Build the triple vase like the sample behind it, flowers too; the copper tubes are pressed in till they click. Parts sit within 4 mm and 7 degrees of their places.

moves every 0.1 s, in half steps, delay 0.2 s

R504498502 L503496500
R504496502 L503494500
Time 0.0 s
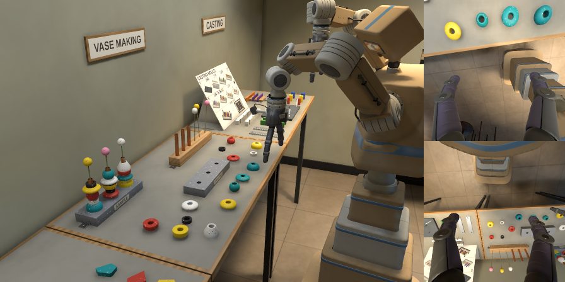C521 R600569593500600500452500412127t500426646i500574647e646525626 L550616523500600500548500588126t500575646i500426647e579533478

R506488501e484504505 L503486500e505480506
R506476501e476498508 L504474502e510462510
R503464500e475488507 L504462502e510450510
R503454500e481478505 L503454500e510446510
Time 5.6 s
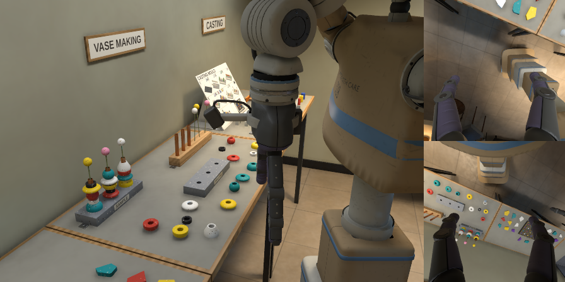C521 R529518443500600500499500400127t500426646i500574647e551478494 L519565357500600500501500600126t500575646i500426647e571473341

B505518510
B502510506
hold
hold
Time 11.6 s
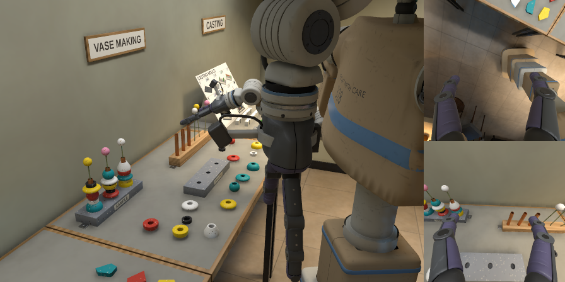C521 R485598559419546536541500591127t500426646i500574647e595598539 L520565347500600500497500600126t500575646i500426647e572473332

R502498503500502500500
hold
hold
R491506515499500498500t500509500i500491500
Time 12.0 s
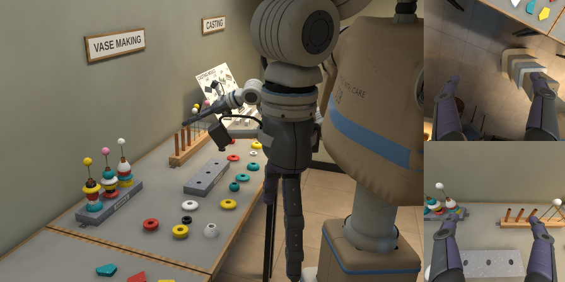C521 R486598560420547537542500591127t500426646i500574647e595598538 L520565347500600500497500600126t500575646i500426647e572473332

R479514529499502498500t500512500i500488500
R472516539498506497500t500511500i500489500
R472516539498508497500t500508499i500490499
R471518541496510495500t500507500i500489500
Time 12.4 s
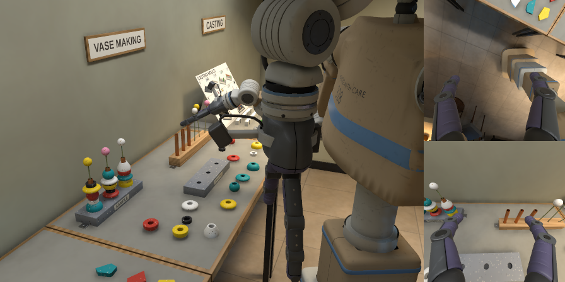C521 R482601565421548539544500590110t500437646i500563647e591598539 L520565347500600500497500600126t500575646i500426647e572473332

R472518539496510495500t500506500i500489500
R471518541498510494500t500506500i500488500
R471518541498510494500t500507500i500489500e458488515
R472520539498510494500t500507500i500489500
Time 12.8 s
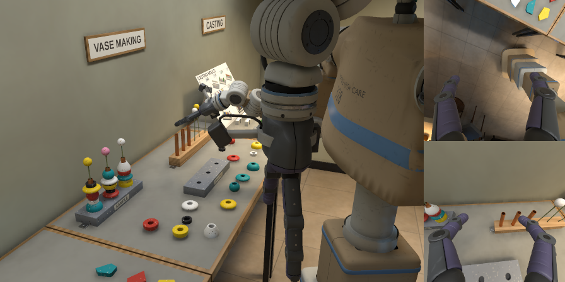C521 R476606573426552543550500586090t500444646i500550647e583597540 L520565347500600500497500600126t500575646i500426647e572473332

R474524538496510495500t500508500i500488500
R477526536496510495500t500508500i500488500
R477530533498510497500t500508500i500488500
R481532528498508497500t500508500i500488500
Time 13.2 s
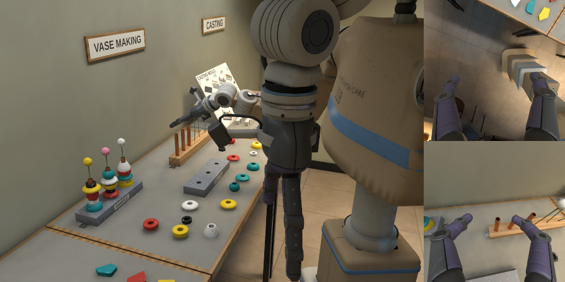C521 R470611581431556547556500583067t500454646i500537647e575595542 L520565347500600500497500600126t500575646i500426647e572473332

R486534521t500508500i500495500
R494528512t500512500i500495500
R501520504t500512500i500497500
R503512500t500501500
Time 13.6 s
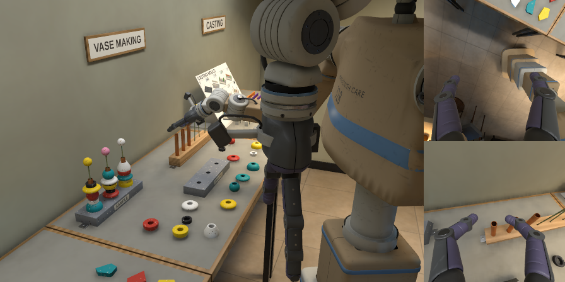C521 R466619586434557548559500581045t500466646i500527647e571594542 L520565347500600500497500600126t500575646i500426647e572473332

R502508499t500511497i500480494
Rt500504500i500499500
Rt500515496i500483494
Rt500500501i500509502
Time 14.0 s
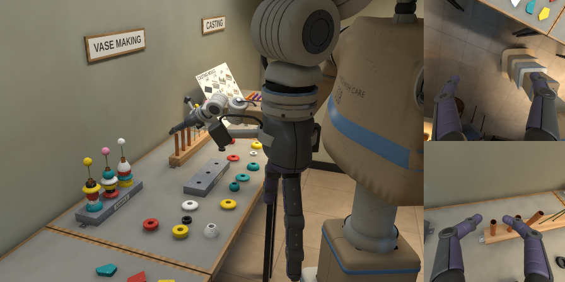C521 R466621586434557548559500581026t500475645i500517645e571594541 L520565347500600500497500600126t500575646i500426647e572473332

Rt500498501
hold
hold
R504496499
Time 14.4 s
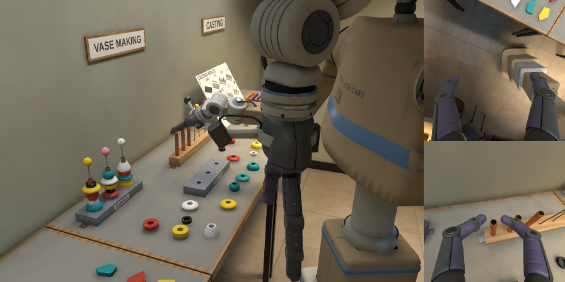C521 R466621586434557548559500581032t500475646i500523646e571594541 L520565347500600500497500600126t500575646i500426647e572473332

R504494499
hold
hold
hold
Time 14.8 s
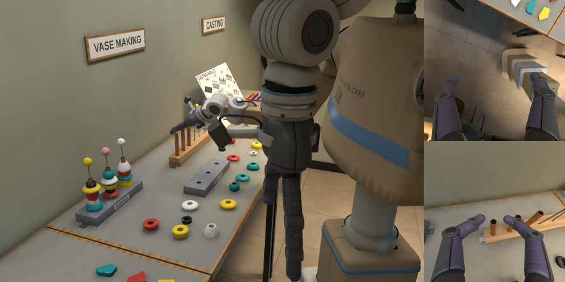C521 R467620586434557548559500581034t500475646i500524646e571594541 L520565347500600500497500600126t500575646i500426647e572473332

R502516499e498496504
R503532498502502499500
R503534498
R503524498500500500500
R502510499
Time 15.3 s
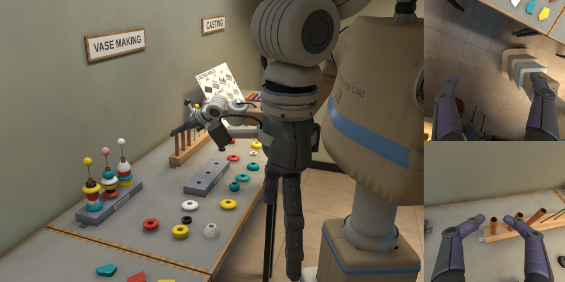C521 R467625586435558549560500580034t500475646i500525646e571594541 L520565347500600500497500600126t500575646i500426647e572473332

hold
R502498499
hold
Rt500505500i500496500
hold
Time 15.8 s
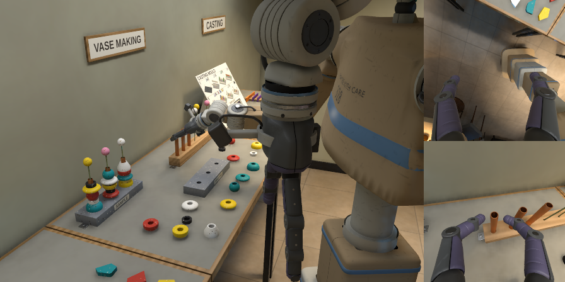C521 R467628586434558549560500580034t500475646i500525646e571594541 L520565347500600500497500600126t500575646i500426647e572473332

R503496500t500505500i500496500
Rt500505500i500496500
Rt500505500i500496500
Rt500505500i500496500
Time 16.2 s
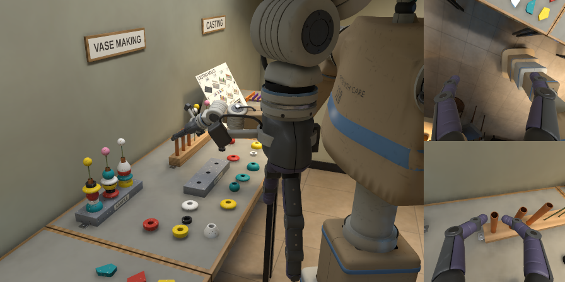C521 R467628586434558549560500580024t500480646i500520646e571594541 L520565347500600500497500600126t500575646i500426647e572473332

Rt500505500i500496500
Rt500505500i500496500
Rt500505500i500496500
Rt500501500i500500501
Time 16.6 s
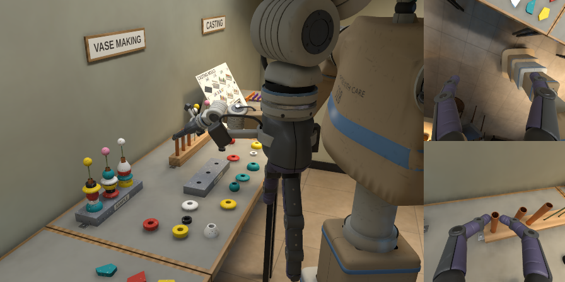C521 R467628586434558549560500580013t500487646i500516646e571594541 L520565347500600500497500600126t500575646i500426647e572473332

Rt500509496i500486494
Rt500518490i500472485
R503494500t500525485i500463477
R502474499t500524486i500465479
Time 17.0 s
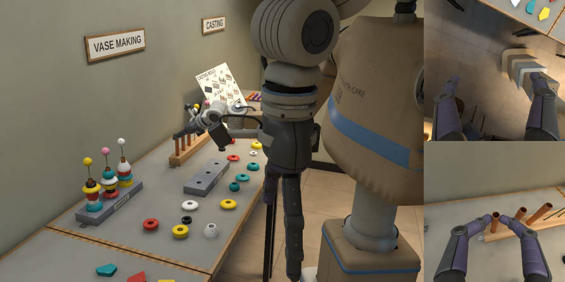C521 R467628586434558549560500580009t500489646i500514646e571594541 L520565347500600500497500600126t500575646i500426647e572473332

R502452499i500464479
R505434494500498500500
R511426481500496500500
R521432456500490500500e517504502
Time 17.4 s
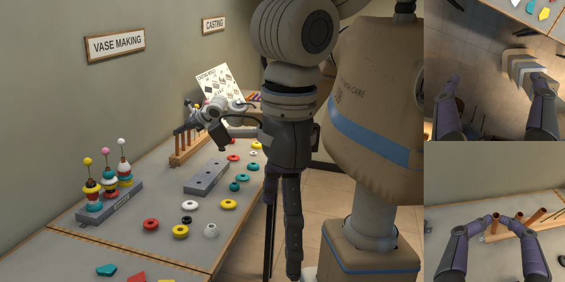C521 R467618585434558548559500581008t500490645i500514646e571594541 L520565347500600500497500600126t500575646i500426647e572473332

R532444430500484500500e529512495
R539458414500480500500
R543472406500476500500
R545486402500472500500
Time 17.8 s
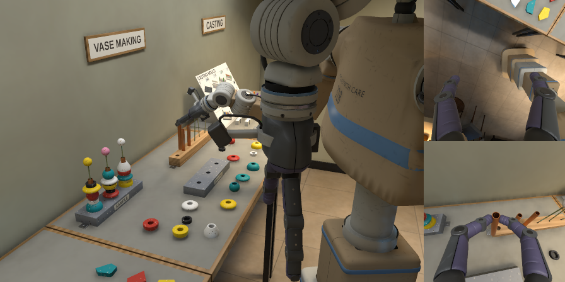C521 R472608573430558542551500586008t500490645i500514646e577596540 L520565347500600500497500600126t500575646i500426647e572473332

R545494402500472500500e546524449
R544504400500472500500e548518455
R543514403500474500500e552512462
R540524408498476501500e555508473
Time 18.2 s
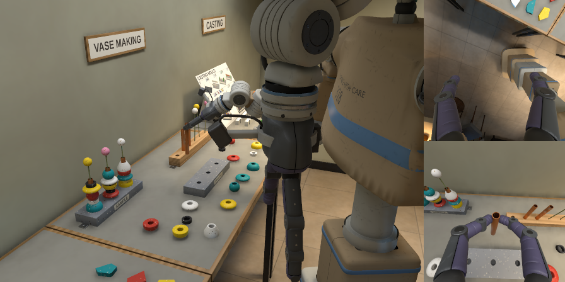C521 R481607552423557528534499594008t500490645i500514646e588601531 L520565347500600500497500600126t500575646i500426647e572473332

R535528417498480501500e552502482
R525532438499488498500e539500485
R517530464499494498500e525500486
R511526481e516502488
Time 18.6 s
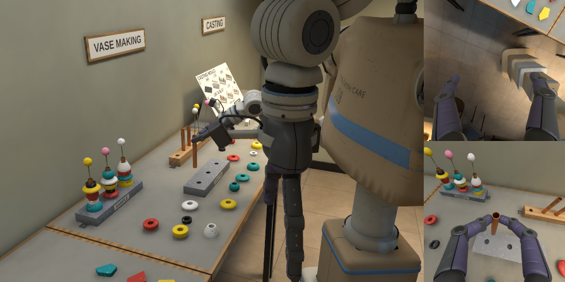C521 R487612535420558517521500598008t500490645i500514646e598602526 L520565347500600500497500600126t500575646i500426647e572473332

R505520491e509502493
R503514498
R503508500
hold
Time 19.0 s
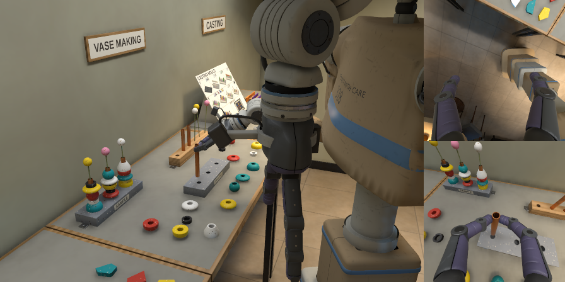C521 R488618532420558516520500598008t500490645i500514646e601602524 L520565347500600500497500600126t500575646i500426647e572473332

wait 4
R501498502
hold
hold
R501496502
hold
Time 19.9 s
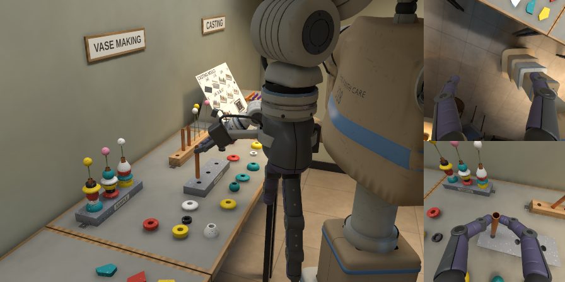C521 R488618533420558516520500598008t500490645i500514646e601602524 L520565347500600500497500600126t500575646i500426647e572473332

R503498500
R505504496503500500500
R509512493506500501500
R509514495
R507516499
R504518502
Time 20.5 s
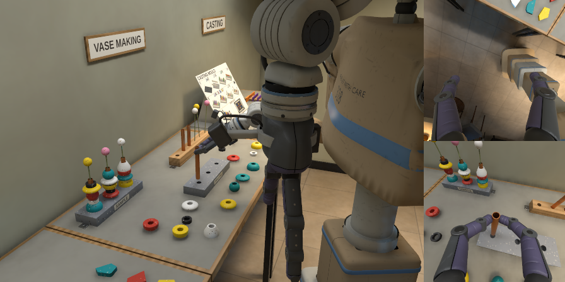C521 R489620532420557518520497598008t500490645i500514646e602602523 L520565347500600500497500600126t500575646i500426647e572473332

R501522502
R501524502
R503522500
R503512500
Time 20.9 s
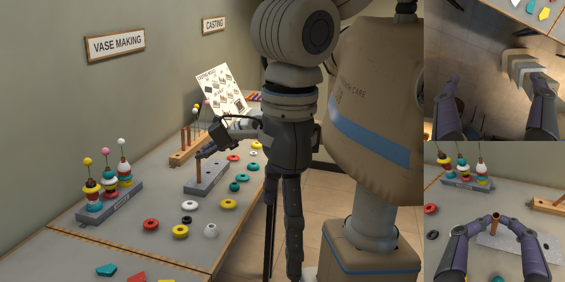C521 R489625532420557518520497598008t500490645i500514646e603602522 L520565347500600500497500600126t500575646i500426647e572473332

R503502500
hold
hold
R501498502t500517492i500471485
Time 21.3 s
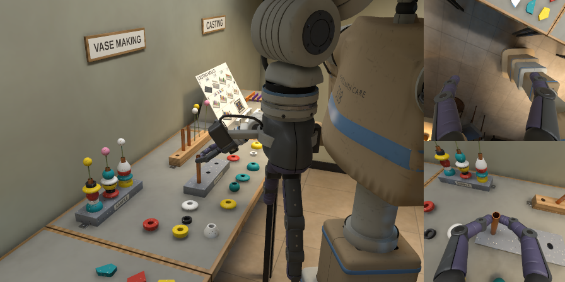C521 R490627532420557518520497598008t500490645i500514646e604602522 L520565347500600500497500600126t500575646i500426647e572473332

R501494502t500506497i500489496
R501490502t500499500i500501500
R501484502t500497500i500503500
R501470502t500496500i500505500
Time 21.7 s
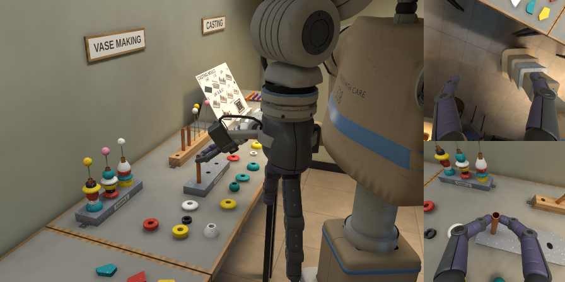C521 R489626532420558518520497598012t500488645i500516646e604602522 L520565347500600500497500600126t500575646i500426647e572473332

R502462499
R502470483t500496500i500502500
R501484469t500496500
R502500473t500496500
